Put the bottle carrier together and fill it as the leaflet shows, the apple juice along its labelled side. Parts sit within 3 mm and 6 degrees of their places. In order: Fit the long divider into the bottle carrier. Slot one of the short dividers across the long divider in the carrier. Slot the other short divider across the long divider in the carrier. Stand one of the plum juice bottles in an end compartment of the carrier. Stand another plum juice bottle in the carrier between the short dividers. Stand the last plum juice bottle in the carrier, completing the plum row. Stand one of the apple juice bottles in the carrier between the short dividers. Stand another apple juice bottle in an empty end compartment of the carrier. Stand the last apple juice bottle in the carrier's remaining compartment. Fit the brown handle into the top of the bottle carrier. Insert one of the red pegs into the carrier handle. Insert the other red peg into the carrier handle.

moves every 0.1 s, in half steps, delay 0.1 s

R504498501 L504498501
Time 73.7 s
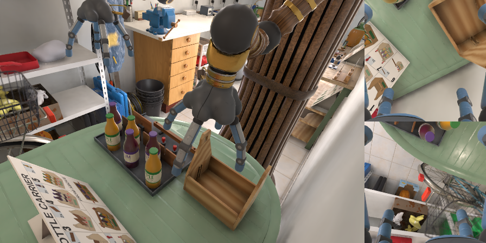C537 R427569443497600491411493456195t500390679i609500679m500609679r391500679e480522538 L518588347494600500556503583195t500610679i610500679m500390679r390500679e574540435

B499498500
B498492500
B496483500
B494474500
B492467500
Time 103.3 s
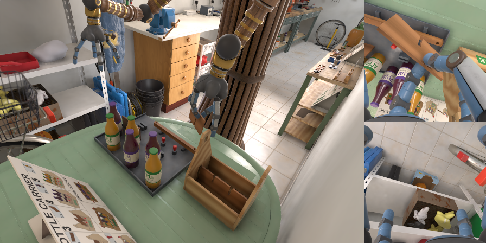C537 R393609518497600491411493456195t500390679i609500679m500609679r391500679e446561613 L529616419481598495593519530000t500509677i621500676m500490677r384500676e561590515

L537492470500516498500e419464487
L545492459500520498500e406456470
L548492453498522498500e412454455
L547494447499526496500e427458439
L544496440501530496500e441462425
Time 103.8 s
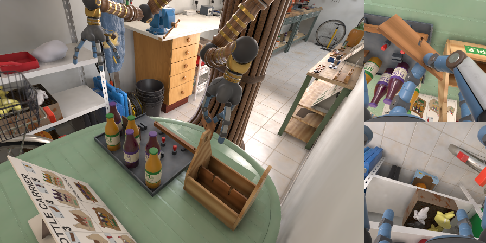C537 R393609518497600491411493456195t500390679i609500679m500609679r391500679e446561613 L540614408482598499598518511000t500509677i621500676m500490677r384500676e539579505

L542500432500532498500e458466414
L539502425498534498500e468468410
L533504422498536498500e472466410
L525506423498536498500e476462413
L513508423496536497500e477456421
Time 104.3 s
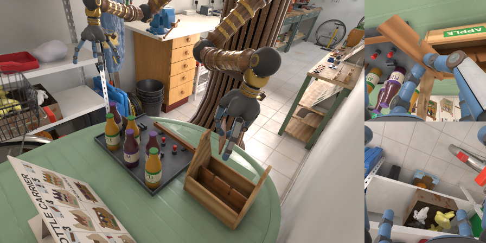C537 R393609518497600491411493456195t500390679i609500679m500609679r391500679e446561613 L549615387484598506596517478000t500509678i621500676m500490677r384500676e530570479

L502510425496536497500e476452427
L488512429496536497500e474450435
L473514433496538497500e479454444
L462516439496536497500e493470454
L455518444496532497500e506484463
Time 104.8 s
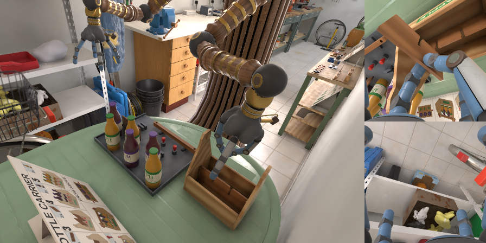C537 R393609518497600491411493456195t500390679i609500679m500609679r391500679e446562613 L544619368489599511583515446000t500509678i621500676m500490677r384500676e525558461

L461516457496526497500e507490473
L472510473496518499500
L484504489498510502500
L494500497
hold
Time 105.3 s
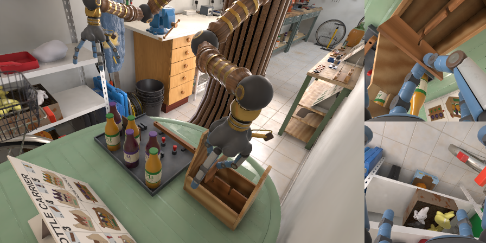C537 R393609518497600491411493456195t500390679i609500679m500609679r391500679e446562613 L537621361491599511574514434000t500509678i621500676m500490677r384500676e526556456

hold
L500502500498500500500
L500506500494500497500
L500512500493500495500
L502522502
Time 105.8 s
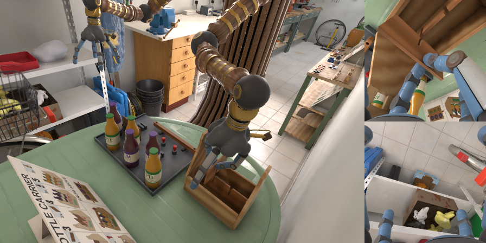C537 R393609518497600491411493456195t500390679i609500679m500609679r391500679e446562613 L537623361493599508574510433000t500509678i621500676m500490677r384500676e527558459

L500530502496500497500
L502534500498500500500
L502534500
L502534500e507504497
L502534500e505504497
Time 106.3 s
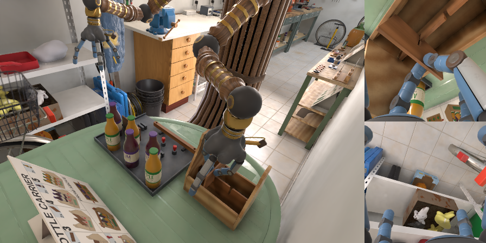C537 R393609518497600491411493456195t500390679i609500679m500609679r391500679e446561613 L537632361494600507574509433000t500509678i621500676m500490677r384500676e529561460

L502532500e507506497
L502532500e509508497
L502530502e509506497
L502530502
L502524500
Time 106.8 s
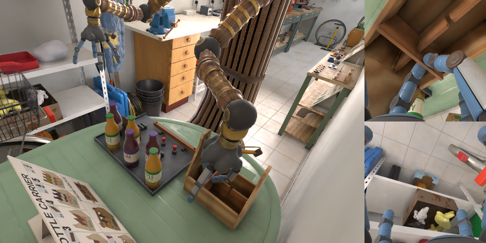C537 R393609518497600491411493456195t500390679i609500679m500609679r391500679e446561613 L537641361494600507574509433000t500509678i621500676m500490677r384500676e531563460

L502516500
L502506500
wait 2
Lt500486492m500519488
Lt500495497m500507496
Lt500501500m500499500
Lm500499500
Lt500502499m500498499
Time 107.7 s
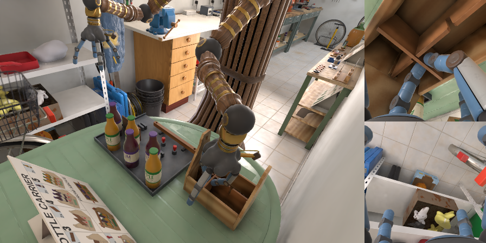C537 R393609518497600491411493456195t500390679i609500679m500609679r391500679e446562613 L537644361494600506574509433004t500511678i621500676m500488678r384500676e532564460

Lt500502499m500498499
Lt500506500i505500497m500495500r495500498
Lt500506501i514500491m500494501r483500491
Lt500505501i515500491r480500488
Li515500490r481500488
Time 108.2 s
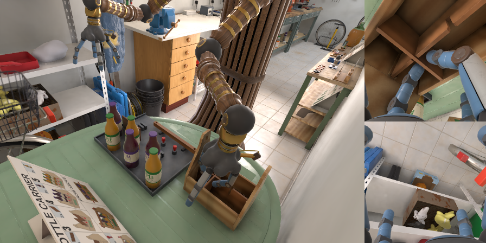C537 R393609518497600491411493456195t500390679i609500679m500609679r391500679e446562613 L537644361494600507574509433016t500518678i632500669m500482678r370500669e532564460

Li512500490m500499501r487500491
L502486500i509500493r491500493
L502470500i506500494r495500496
L498460500r497500497
L496456497502496500500i502500498r498500498e486480489
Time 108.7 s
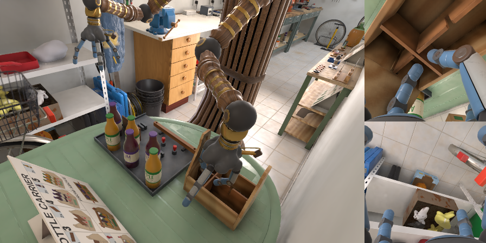C537 R393609518497600491411493456195t500390679i609500679m500609679r391500679e446562613 L537638361494600506574509433018t500519678i644500659m500481679r355500659e531563460

L493456495502494498500e482474487
L490460496502494498500e484476487
L488460498502492500500
L484456501502490500500m500499500
L475446506502486498500
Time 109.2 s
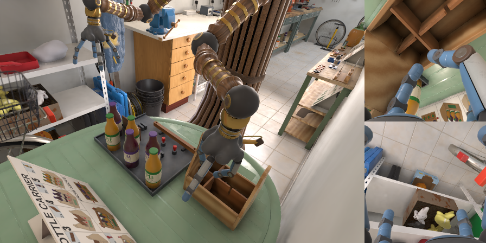C537 R393609518497600491411493456195t500390679i609500679m500609679r391500679e446561613 L533627360494600507579510439018t500519678i646500657m500481679r354500658e526557459

L464438508504480499500e468462497
L447432515506474499500e459452501
L431432523506470499500e456450511
L423442536506468499500e456454523
L419456545508466501500e458458532
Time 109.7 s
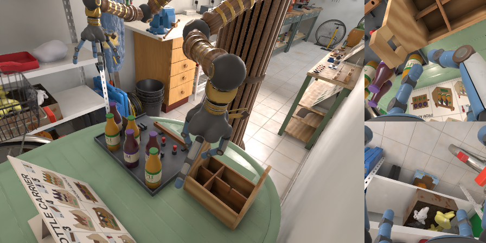C537 R393609518497600491411493456195t500390679i609500679m500609679r391500679e446562613 L517609366492599510592511462018t500519678i646500657m500481679r354500657e515546463

L424472554508466501500e463468540
L435486562508466501500e467476549
L444498570508464501500e472484558
L451508575508464503500e477490565
L458514580508464503500e480492570
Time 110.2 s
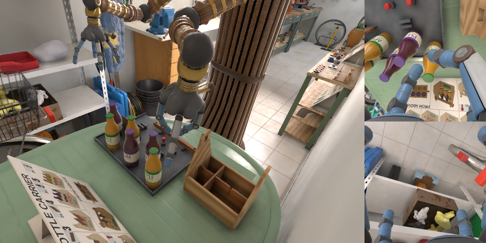C537 R393609518497600491411493456195t500390679i609500679m500609679r391500679e446562613 L498607385487598512599514497018t500519678i646500657m500481679r354500657e506540480

L462518581508464503500e482490572
L464522583508466503500e485492577
L463524585508466503500e489490579
L459524586505464505500e490486582
L454526584505464505500e494486582
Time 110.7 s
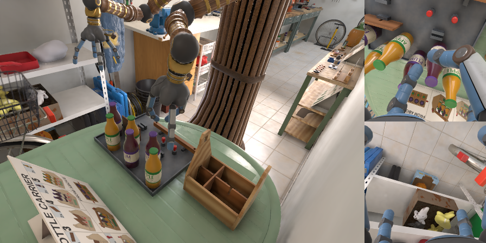C537 R393609518497600491411493456195t500390679i609500679m500609679r391500679e446561613 L487613408478597512593517532018t500519678i646500657m500481679r354500657e502537504

L448532581505464505500e497484577
L441534575505466505500e498480571
L435540564505466505500e500482559
L429546551503464507500e501484545
L427550535503466507500e499488528
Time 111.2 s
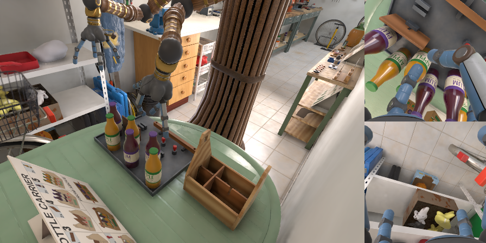C537 R393609518497600491411493456195t500390679i609500679m500609679r391500679e446561613 L469624428471595507575518563018t500519678i646500657m500481679r354500657e502532523

L432548521501470506500e500496510
L450536508501478504500
L471522501499488504500
L490510498499494504500
hold
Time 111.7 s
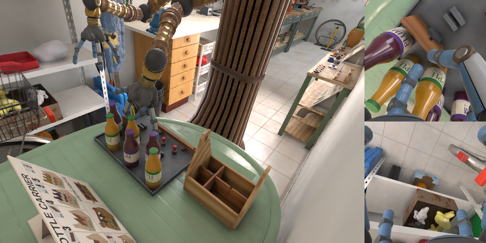C537 R393609518497600491411493456195t500390679i609500679m500609679r391500679e446561613 L456633431466594503562519576018t500519678i646500657m500481679r354500657e503532524

hold
hold
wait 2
L505498497
hold
hold
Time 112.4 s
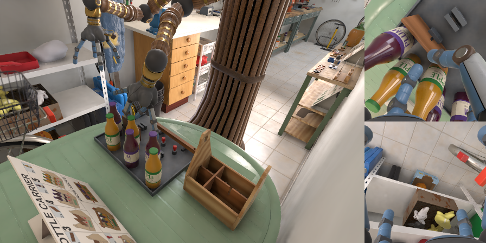C537 R393609518497600491411493456195t500390679i609500679m500609679r391500679e446561613 L457633430466594503562520576018t500519678i646500657m500481679r354500657e503532524

hold
L502508500
L502516502
L502524502
L502528500
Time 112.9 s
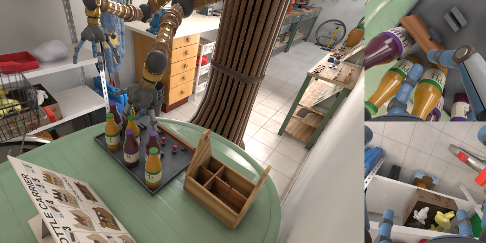C537 R393609518497600491411493456195t500390679i609500679m500609679r391500679e446561613 L457635430466594503562520576018t500519678i646500657m500481679r354500657e503534524

L502528500
L502524500
L502518500e501506492
L504514499e499504492
L504508499e501504494
